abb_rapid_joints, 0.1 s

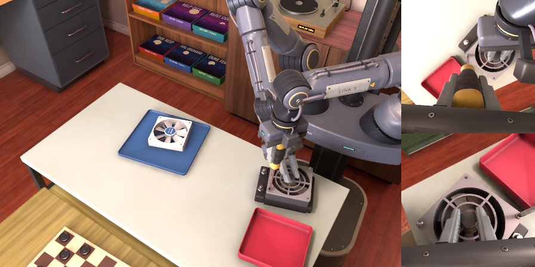R joints 15 32 24 123 10 8 -70, 440 -56 82, 31 56 -77, 87 -49 0, 24. L joints -32 55 15 54 -27 87 -81, 509 -95 223, -1 0 -100, -79 61 1, 31. Torso joints 499. Base. Camera 1164 60 963, -60 -36 -72, -51 86 0
T_ROB_R: MoveAbsJ [15.1,32.0,24.3,123.1,9.9,7.7,-69.9], vmax, fine, tool0;
T_ROB_R: g_MoveTo 23.7;
T_ROB_L: MoveAbsJ [-31.6,54.7,15.0,54.1,-26.9,87.3,-80.8], vmax, fine, tool0;
T_ROB_L: g_MoveTo 30.6;
Set_torso [499.2];
Set_base [0.0,0.0,0.0];

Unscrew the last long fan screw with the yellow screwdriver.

T_ROB_R: MoveAbsJ [15.2,31.8,24.5,123.2,9.8,7.6,-70.0], vmax, fine, tool0;
T_ROB_R: g_MoveTo 10.0;
T_ROB_L: MoveAbsJ [-34.1,54.3,9.3,54.4,-22.7,85.9,-53.1], vmax, fine, tool0;
T_ROB_L: g_MoveTo 16.3;
Set_base [0.0,0.2,0.0];
